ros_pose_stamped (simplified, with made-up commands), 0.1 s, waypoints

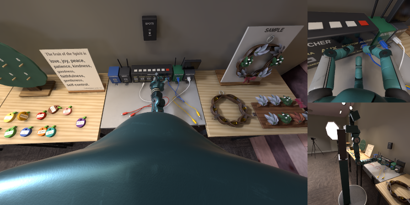R 598 -60 65, 81 -42 -40, -54 -80 -27, 27, tips 0 -23 153, 18 11 152, -18 10 153. Base. Head 1 64. Camera 92 2 717, 44 1 -90, 2 -100 0
pose: {position: {x: 0.5979, y: -0.0599, z: 0.0650}, orientation: {x: 0.775, y: -0.316, z: 0.545, w: 0.047}}
gripper: {position: 0.0269}
thumb: {thumb_x: 0.0000, thumb_y: -0.0232, thumb_z: 0.1530}
index: {index_x: 0.0183, index_y: 0.0106, index_z: 0.1522}
middle: {middle_x: -0.0181, middle_y: 0.0105, middle_z: 0.1527}
base: {forward: 0.0000, left: 0.0000, turn_left: 0.000}
head: {pan: 0.025, tilt: 1.120}

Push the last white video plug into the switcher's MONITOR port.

pose: {position: {x: 0.5889, y: -0.0591, z: 0.0721}, orientation: {x: 0.777, y: -0.362, z: 0.514, w: -0.020}}
gripper: {position: 0.0267}
thumb: {thumb_x: 0.0000, thumb_y: -0.0212, thumb_z: 0.1530}
index: {index_x: 0.0181, index_y: 0.0107, index_z: 0.1523}
middle: {middle_x: -0.0179, middle_y: 0.0105, middle_z: 0.1528}
head: {pan: 0.028, tilt: 1.119}
